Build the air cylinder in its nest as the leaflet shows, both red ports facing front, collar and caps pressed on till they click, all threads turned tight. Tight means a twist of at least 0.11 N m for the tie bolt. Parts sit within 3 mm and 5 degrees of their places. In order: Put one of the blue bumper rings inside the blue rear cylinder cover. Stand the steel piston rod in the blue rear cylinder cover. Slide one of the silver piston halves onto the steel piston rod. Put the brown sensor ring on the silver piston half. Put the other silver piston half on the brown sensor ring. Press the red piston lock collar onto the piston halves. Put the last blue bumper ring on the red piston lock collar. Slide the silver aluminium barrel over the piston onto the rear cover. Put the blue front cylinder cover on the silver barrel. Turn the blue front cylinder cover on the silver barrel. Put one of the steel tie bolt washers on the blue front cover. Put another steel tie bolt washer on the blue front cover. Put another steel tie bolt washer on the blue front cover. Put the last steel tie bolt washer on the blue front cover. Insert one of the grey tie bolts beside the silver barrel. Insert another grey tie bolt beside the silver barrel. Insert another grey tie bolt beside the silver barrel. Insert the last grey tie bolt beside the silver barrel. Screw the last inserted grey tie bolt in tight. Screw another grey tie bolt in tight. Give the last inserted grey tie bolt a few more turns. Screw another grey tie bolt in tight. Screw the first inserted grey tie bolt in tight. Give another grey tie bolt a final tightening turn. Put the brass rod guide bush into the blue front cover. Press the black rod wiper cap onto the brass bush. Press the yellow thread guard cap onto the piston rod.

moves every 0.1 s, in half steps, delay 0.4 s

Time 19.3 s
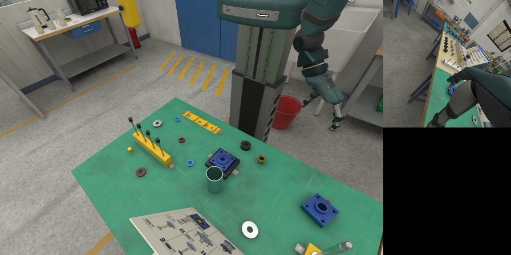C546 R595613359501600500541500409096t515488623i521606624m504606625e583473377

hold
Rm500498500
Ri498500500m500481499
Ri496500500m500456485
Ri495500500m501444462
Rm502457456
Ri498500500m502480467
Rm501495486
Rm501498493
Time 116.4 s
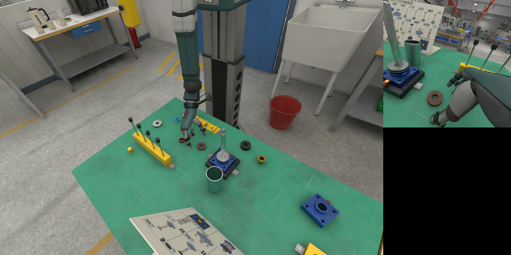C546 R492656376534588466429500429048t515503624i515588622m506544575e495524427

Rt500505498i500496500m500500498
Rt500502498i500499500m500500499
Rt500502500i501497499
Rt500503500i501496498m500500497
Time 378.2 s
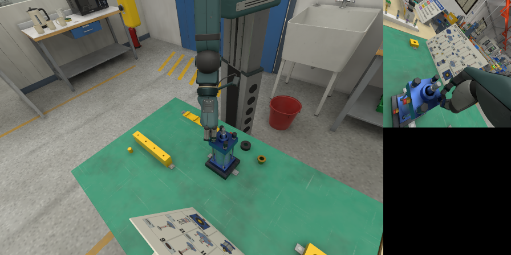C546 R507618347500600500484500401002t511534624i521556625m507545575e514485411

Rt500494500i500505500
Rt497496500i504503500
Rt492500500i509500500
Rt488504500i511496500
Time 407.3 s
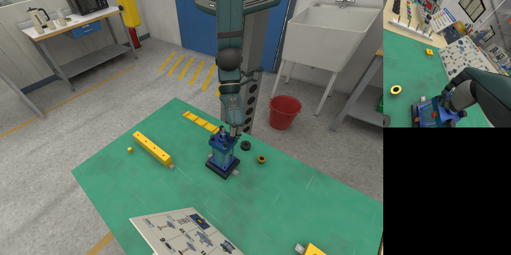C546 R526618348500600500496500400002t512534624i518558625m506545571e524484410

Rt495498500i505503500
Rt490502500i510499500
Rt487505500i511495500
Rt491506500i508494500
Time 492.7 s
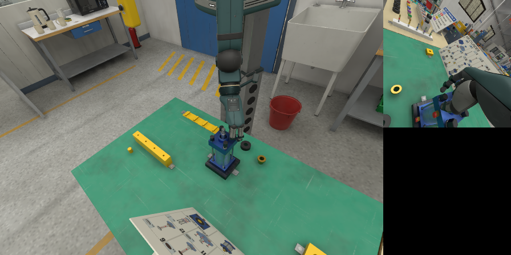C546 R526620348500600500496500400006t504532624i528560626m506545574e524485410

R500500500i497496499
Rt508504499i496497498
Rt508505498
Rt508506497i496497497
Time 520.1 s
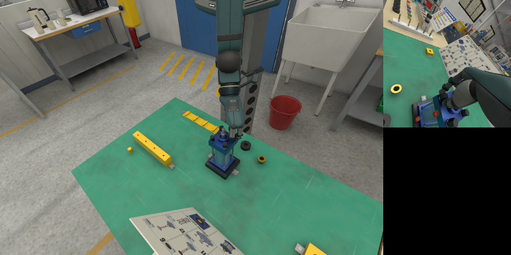C546 R526620348500600500496500400000t505539624i525555626m507545569e524486410

Rt511506498
Rt509508497i496493497
R494498500t508509498i497493498
hold
Rt503499500i498502501
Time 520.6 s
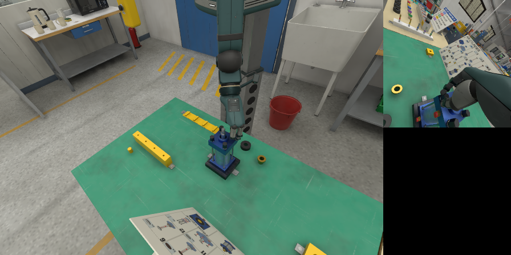C546 R526620348500600500496500400000t508536625i522557626m507545569e525486410

Rt498493500i498508501
Rt497492500i498509501
Rt495495500i502505500
R500500502t491499500i507501500
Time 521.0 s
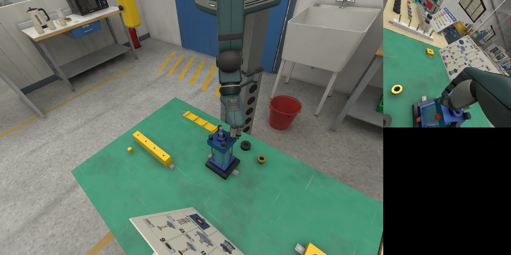C546 R526620348500600500496500400000t519538625i517554625m507545569e525485410

Rt488504500i511497500
Rt488506500i510494500
R500500500t494507500i505493499
Rt502509499i499492498
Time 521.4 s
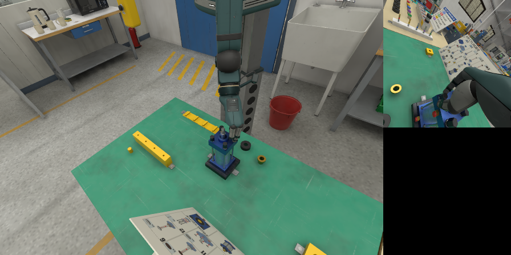C546 R526620348500600500496500400009t515530625i516563626m507545569e524485410

Rt507510499i495490498
Rt509507499
Ri497494498
Rt508505499i497495498
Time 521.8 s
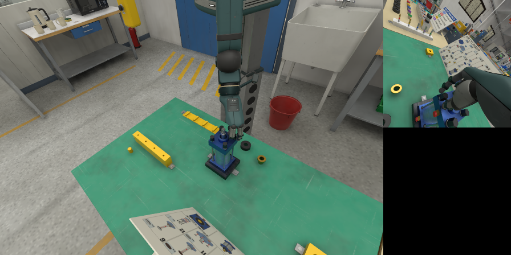C546 R526620348500600500496500400001t503536625i527557626m507545569e524485410

Rt509506499
R498500500t509506498i496495497
Rt508507497i496494497
R494500500i495494497
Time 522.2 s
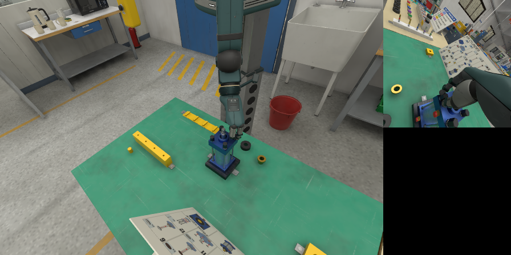C546 R526620348500600500496500400000t505538625i524555626m507545569e524485410

R494500500t506508497
Rt506508497
Rt500497500i498504501
Rt498493501i498508502
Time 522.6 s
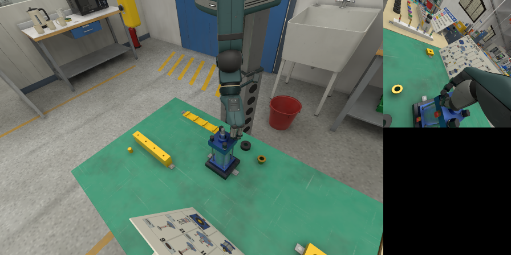C546 R527620348500600500496500400000t512536625i521556626m507545569e525485410

Rt498491501i498510501
Rt497494501i500507501
Rt493498500i505502500
R502500500t489502500i510498500
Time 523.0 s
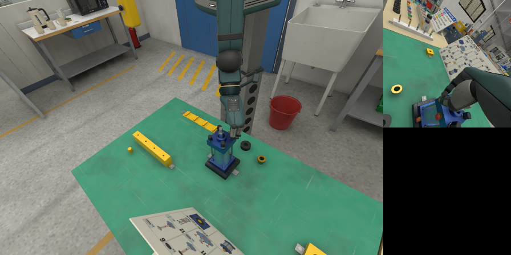C546 R526620348500600500496500400000t518538624i517554625m507545569e525485410

Rt487505500i511495500
Rt491507500i507494500
Rt499508500i501493499
Rt506510499i496491498
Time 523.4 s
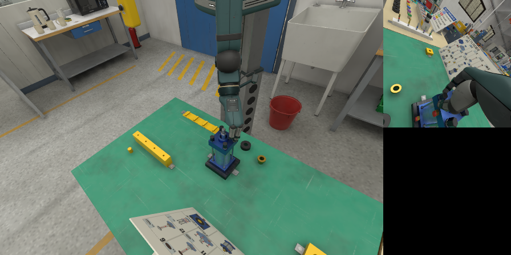C546 R526620348500600500496500400009t513530625i518563626m507545569e524485410

Rt509510498i495490497
Rt508505499i496494498
hold
Rt509504499i497495498
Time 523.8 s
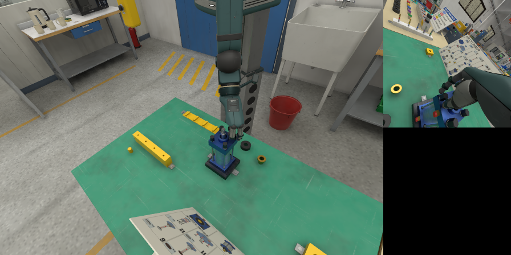C546 R526620348500600500496500400000t504537625i527556626m507545569e524486410

Rt510505499i496495498
Rt511506498
Ri495494497
R494500500t507508497
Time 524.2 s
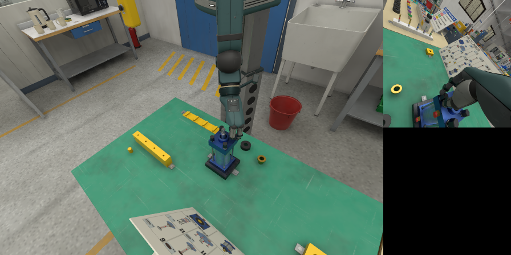C546 R526620348500600500496500400000t505538624i524555626m507545569e524486410

hold
Rt505509497i499494498
Rt499495501i498506502
Rt498492501i498510502
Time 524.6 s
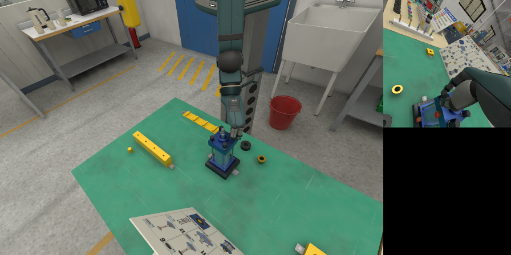C546 R527620348500600500496500400000t512535625i519556626m507545569e525486410

Rt497491501i498510501
Rt494495500i503505500
Rt490500500i508500500
Rt487504500i511496500
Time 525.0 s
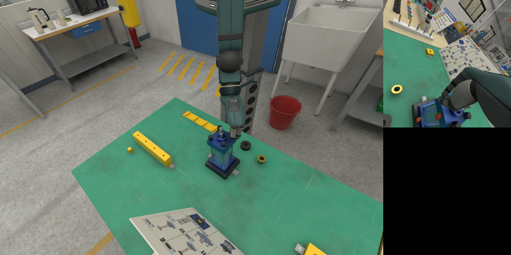C546 R527620348500600500496500400000t518537624i517555625m507545569e525485410

Rt489506500i510495500
Rt496507499i504493499
Rt503509499i498491498
Rt508510499i495490498
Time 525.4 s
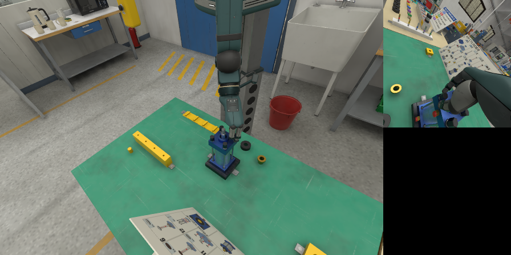C546 R526620348500600500496500400009t510531625i521563626m507545569e524486410

Rt508506500i495493499
Rt508505500
R500500502t508504499
Ri497495497
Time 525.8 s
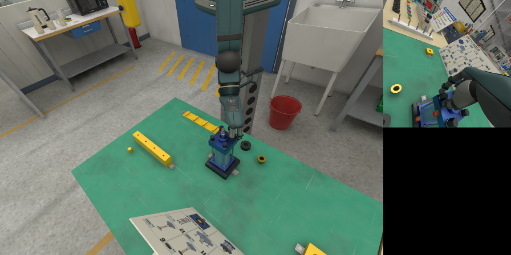C546 R526620348500600500496500400000t505538624i526555625m507545569e524486410

Rt510504498i496495497
Rt511505499i495494497
Rt513505498i495494497
hold
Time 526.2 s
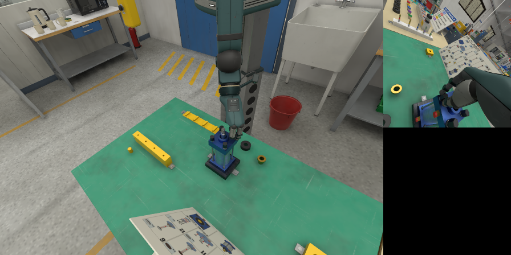C546 R526620348500600500496500400000t505539624i524555626m507545569e524485410

Rt511507498i498493498
Rt507498501i498502501
Rt506495501i498505501
Rt506494500i499507500
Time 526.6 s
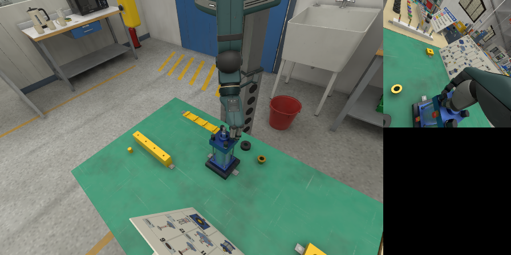C546 R526620348500600500496500400000t508537624i518557626m507545569e524486410

Rt502496500i501505500
Rt494499500i506501500
Rt489503500i511497500
Rt488506500i511494500
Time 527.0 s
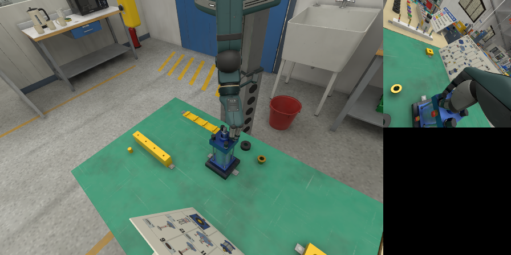C546 R526620348500600500496500400006t514533625i515561627m507545569e524485410

Rt493507500i506494499
R498500500t500508500i500493499
Rt507510499i496491498
Rt508509499i495490498
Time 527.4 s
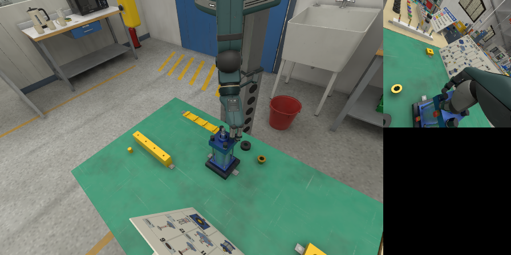C546 R526620348500600500496500400007t508532625i523562626m507545569e524486410

Rt507504499i496493498
Rt507503499i496494498
R500500500t508504499
Rt509504499i496494497
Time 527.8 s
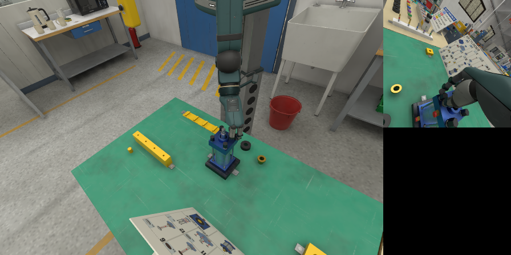C546 R526620348500600500496500400000t506540625i526555626m507545569e524486410

Rt510505498i496494497
Rt511505498i495494497
Rt512506498
R500498502t510507498
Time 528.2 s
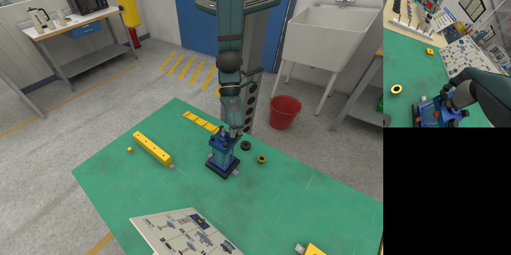C546 R526620348500600500496500400000t505539624i523555626m507545569e524486410

hold
Rt507505499i500496499
Rt507498500i499503500
Rt507494501i498508501
